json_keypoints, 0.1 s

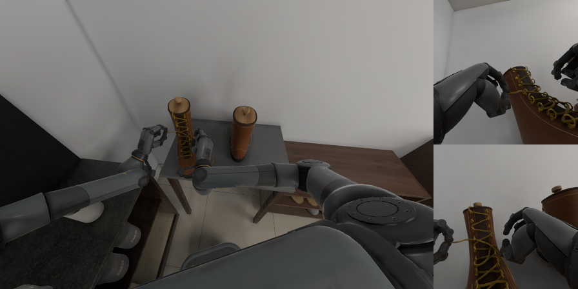R 579 -43 156, 92 25 -31, 40 -65 64, 1, tips 18 34 107, 25 59 109, 6 44 74, -13 40 66. L 636 73 173, 62 -75 -23, -26 8 -96, 0, tips 17 -39 107, 24 -50 109, 6 -44 66, -13 -42 58. Base. Camera 125 -20 629, 62 -17 -76, -27 -96 0
{"right": {"points": [469.2, -73.7, 192.7, 575.0, -36.3, 148.8, 583.3, -50.0, 162.3], "thumb": [17.6, 33.9, 107.2], "index": [25.0, 59.0, 108.6], "middle": [5.6, 43.7, 74.4], "ring": [-13.1, 40.3, 66.3]}, "left": {"points": [561.1, 162.9, 201.0, 633.2, 74.0, 163.8, 638.3, 72.3, 183.0], "thumb": [17.5, -39.4, 107.3], "index": [24.2, -50.1, 109.3], "middle": [5.6, -44.0, 65.6], "ring": [-13.4, -41.9, 57.8]}, "base": [0.0, 0.0, 0.000]}

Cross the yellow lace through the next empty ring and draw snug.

{"right": {"points": [479.6, -91.8, 189.4, 577.8, -39.6, 143.2, 588.6, -54.0, 154.8], "thumb": [16.6, 33.8, 107.4], "index": [25.0, 59.5, 109.1], "middle": [5.6, 43.3, 74.8], "ring": [-13.1, 40.2, 67.3]}, "left": {"points": [561.1, 162.8, 201.0, 633.3, 73.9, 163.8, 638.4, 72.2, 183.0], "thumb": [18.2, -43.1, 105.5], "index": [24.3, -45.9, 106.7], "middle": [5.6, -44.0, 65.5], "ring": [-13.2, -41.2, 58.4]}}
